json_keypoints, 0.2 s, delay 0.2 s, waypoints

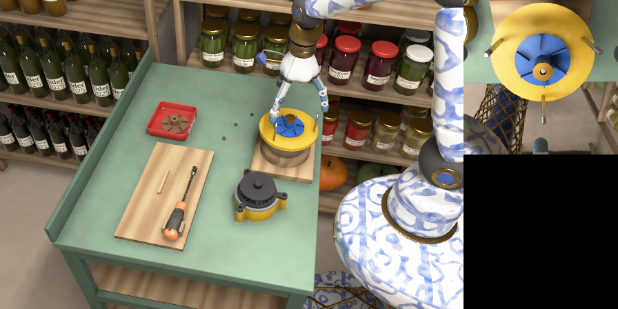R 363 -236 199, 0 0 -100, -52 -86 0, 142, tips 0 -81 147, 70 41 147, -70 41 147. Base. Camera 386 595 879, 10 -67 -73, -98 -18 3
{"arm": {"points": [362.8, -235.4, 318.7, 404.9, -166.2, 198.6, 321.2, -305.0, 198.7], "thumb": [0.0, -81.1, 147.0], "index": [70.0, 40.6, 146.8], "middle": [-70.0, 40.5, 146.8]}, "base": [0.0, 0.0, 0.000]}

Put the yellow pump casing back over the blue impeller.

{"arm": {"points": [370.9, -204.2, 318.3, 371.9, -128.6, 198.1, 370.8, -280.3, 198.4], "thumb": [0.0, -74.8, 147.0], "index": [62.5, 36.2, 147.0], "middle": [-63.6, 36.7, 147.0]}, "base": [-0.2, 0.2, 0.000]}
